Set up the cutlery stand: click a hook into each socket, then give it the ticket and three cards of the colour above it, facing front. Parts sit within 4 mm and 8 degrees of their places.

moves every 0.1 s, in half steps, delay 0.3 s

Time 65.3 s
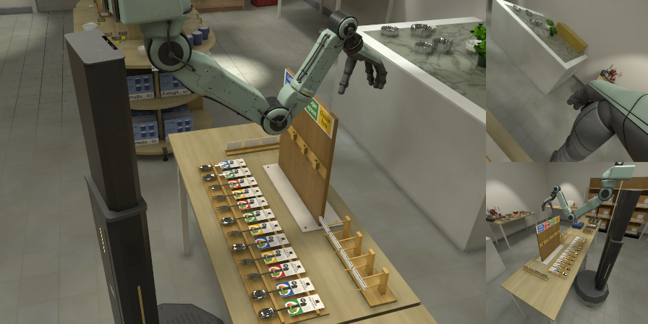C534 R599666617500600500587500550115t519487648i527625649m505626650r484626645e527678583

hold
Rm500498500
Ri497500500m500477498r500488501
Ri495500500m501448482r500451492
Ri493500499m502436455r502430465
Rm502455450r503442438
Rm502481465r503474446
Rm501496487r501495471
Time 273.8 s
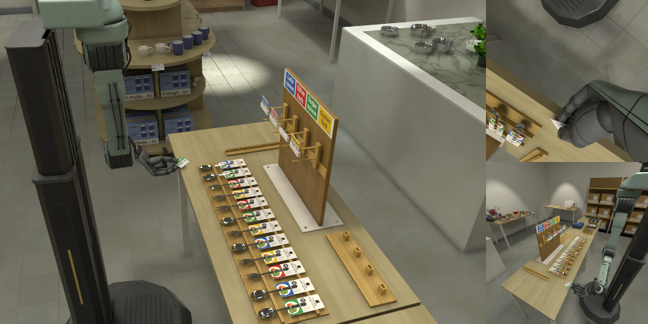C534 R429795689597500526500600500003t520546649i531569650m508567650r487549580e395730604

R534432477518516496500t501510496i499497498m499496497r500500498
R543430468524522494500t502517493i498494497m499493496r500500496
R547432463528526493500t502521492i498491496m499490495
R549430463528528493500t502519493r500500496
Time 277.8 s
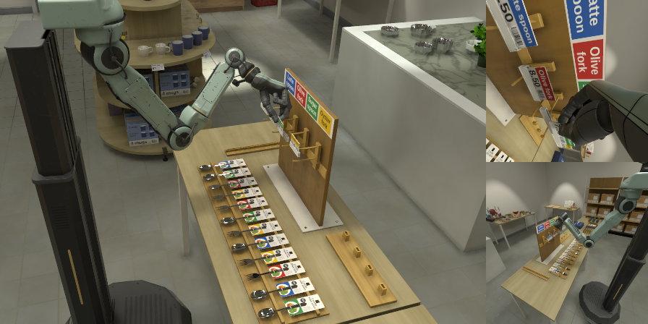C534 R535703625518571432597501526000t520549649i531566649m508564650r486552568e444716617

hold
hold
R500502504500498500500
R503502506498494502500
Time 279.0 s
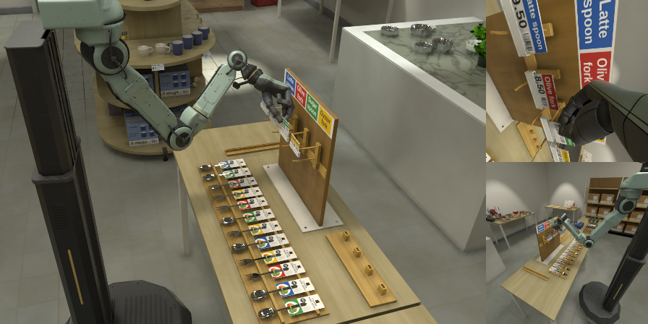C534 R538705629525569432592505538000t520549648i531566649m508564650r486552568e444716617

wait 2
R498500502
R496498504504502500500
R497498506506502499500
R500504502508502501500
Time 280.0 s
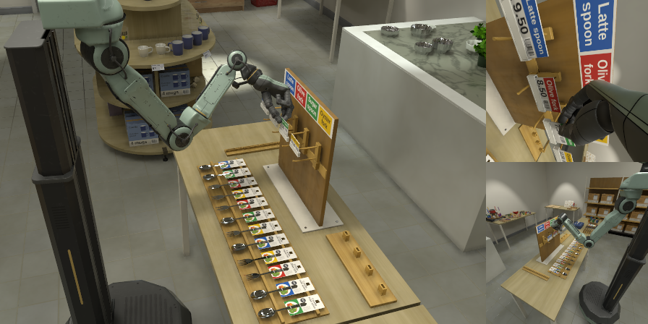C534 R538706630524572435593504537000t520549648i531566649m508564650r486552568e444716617

hold
hold
hold
R500502498t501513495i499494498m499492496
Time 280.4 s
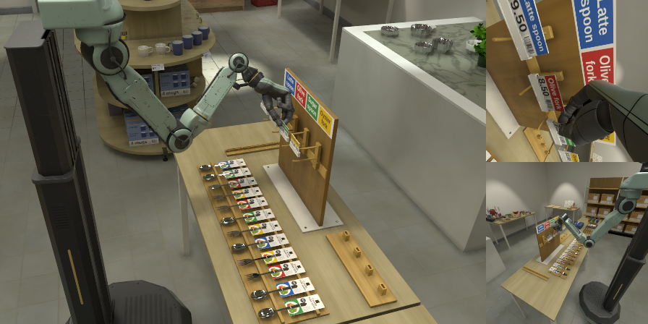C534 R538708629523575438593503537000t520549648i531566649m508564650r486552568e444717615

Rt500505499i500498500m500497499
R500502500t500499500i500501500m500501500
hold
R502500500i500501500m500501500
R500492500t500500499i500501500m500501500
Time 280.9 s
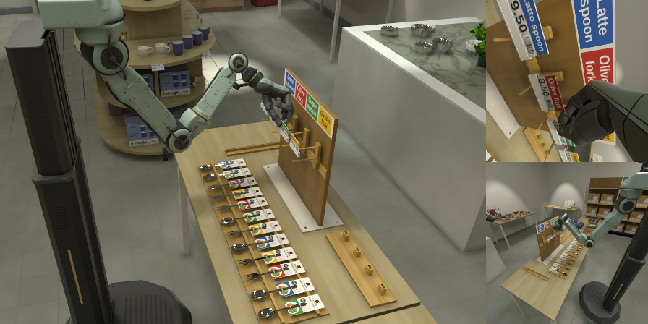C534 R538708629523575438593503537000t519548649i531566650m509564650r486552568e443717615

R500478500t500498500i500503500m500503500
R498464498i500501500m500502500r500500501
R490450497502504500500t500495500i500504500m500504500
R479442494502508500500t500492500i500507500m500507500r500498505
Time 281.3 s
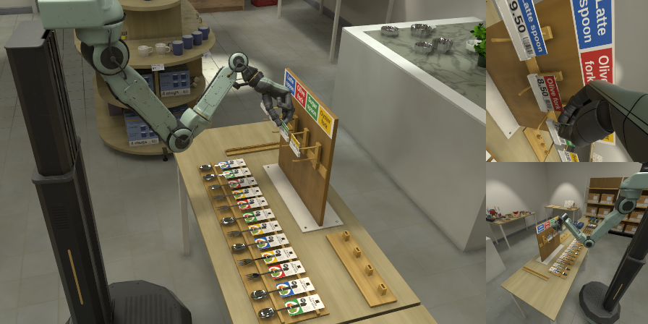C534 R538707629523575438593503537001t519547648i531568650m509566650r486552568e444717615

R461450490506512497500t500490500i500510500m500509500r500497508
R446464485508516495500t500489500i500512500m500511500r500497508
R451478487506516495500t500489500i500512500m500511500r500499506
R467488491504512498500t500488500i500511500m500511500
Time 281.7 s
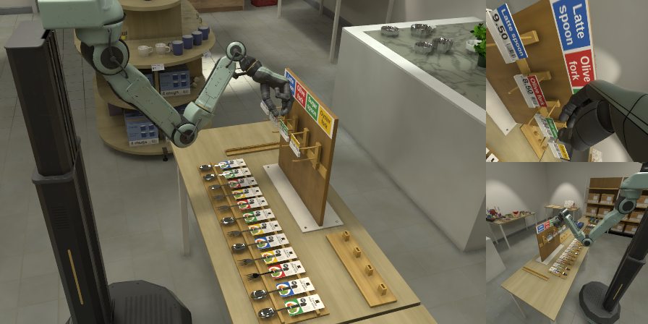C534 R535696628521576439594501534014t519541649i531574650m509573650r487550571e448714618

R486494495t500490500i500509500m500509500r500500502
Ri500505500
Ri500501500r500500501
Ri500499500
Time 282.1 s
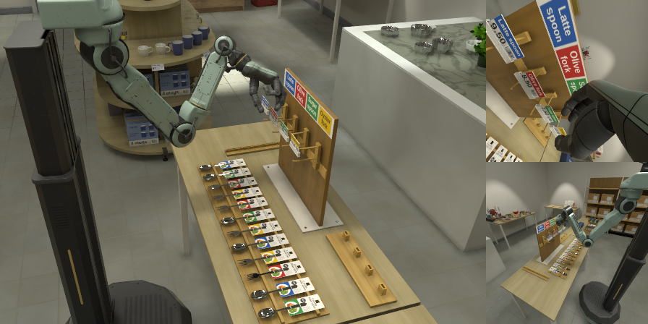C534 R525692626518579441597497525042t519527649i531589650m509587650r487548578e446714619

hold
hold
Rt500498501i499501501
Rt500491501i497510502m499488494
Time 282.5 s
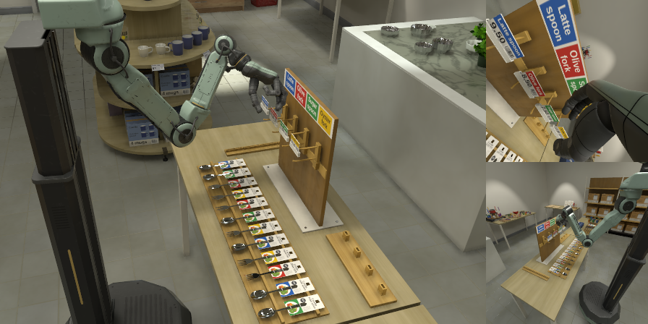C534 R525692626517578440597497525050t519522649i531591650m509590650r487548580e446714620

Rt500480502i494522502m498473476
Rt501472499i492527499m499466454
Rt501475497i493522496m500477450
Ri495511496m501490471
Rm501497490
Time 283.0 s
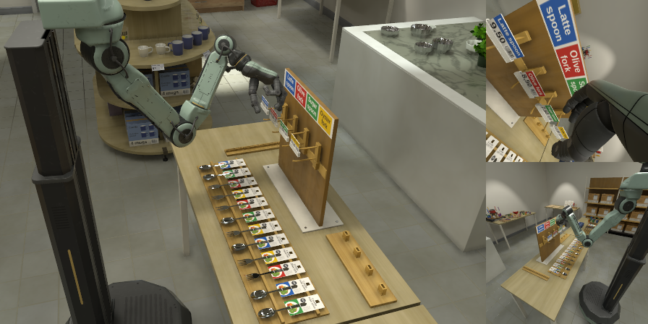C534 R525692626517578440597498525058t519512650i528603652m507576641r487548580e446714620

Rm501500495
hold
Rm500501497 B502500500
B507500500
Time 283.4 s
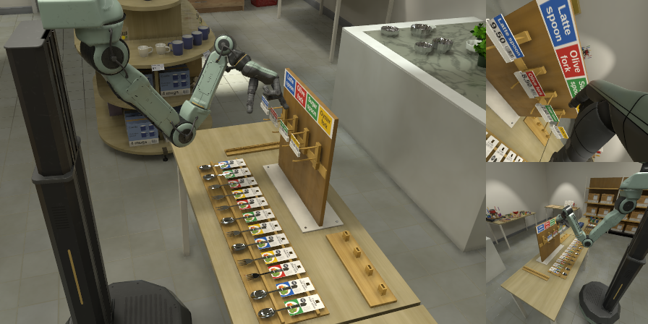C534 R525692626517578440597497525079t520488648i520620650m508552594r487548580e446714620

B512500500
B510500500
hold
hold
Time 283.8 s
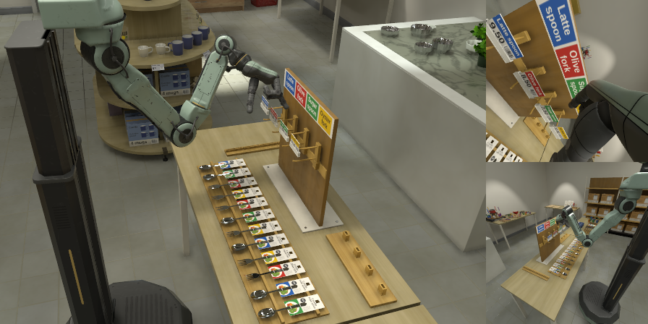C534 R526692626517578440597497525080t520487647i520620650m508553590r487548580e447714620

hold
hold
hold
R506504501
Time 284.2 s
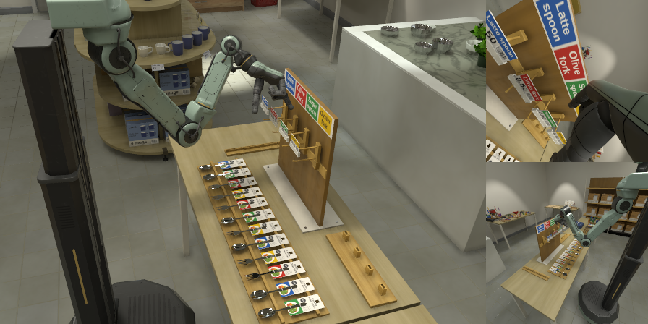C534 R530692626517578440597498524080t520487647i520620650m508553590r487548580e450714620

hold
hold
hold
hold
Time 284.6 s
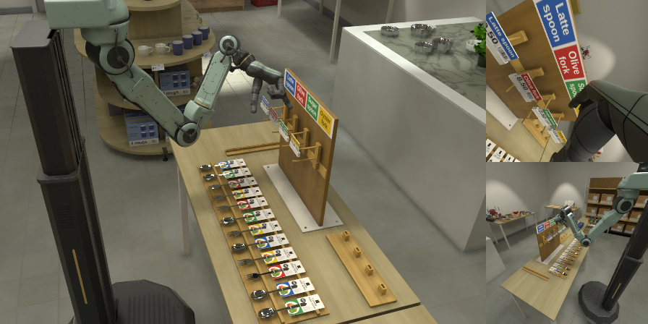C534 R529692626517578440597498525080t520487647i520620650m508553590r487548580e450714620

hold
hold
hold
hold
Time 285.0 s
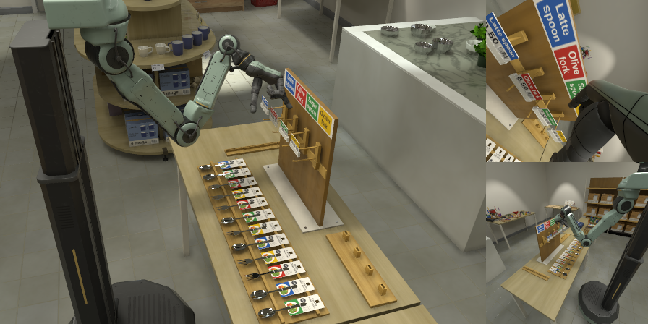C534 R529692626517578440597497525080t520487647i520620650m508553590r487548580e450714620

hold
hold
hold
hold
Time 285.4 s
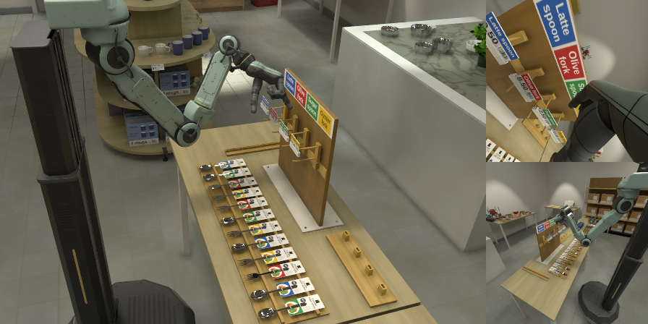C534 R529692626517578440597498525080t520487647i520620650m508553590r487548580e450714620

hold
hold
hold
hold
hold
